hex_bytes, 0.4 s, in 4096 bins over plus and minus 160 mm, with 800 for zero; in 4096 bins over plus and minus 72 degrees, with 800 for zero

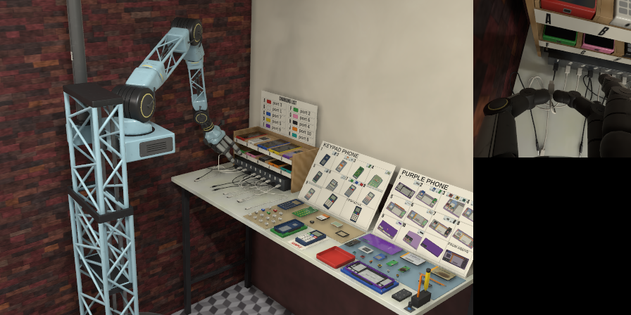R -59 946 2680, 39 86 34, 71 -5 -70, 4, tips 0 -16 158, 30 95 176, 0 11 161, -30 95 176. Camera 1063, 0 34 94, 100 -1 0

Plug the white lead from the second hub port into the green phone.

9D37F79C178886B920FF5800800800800800800800800800800800800
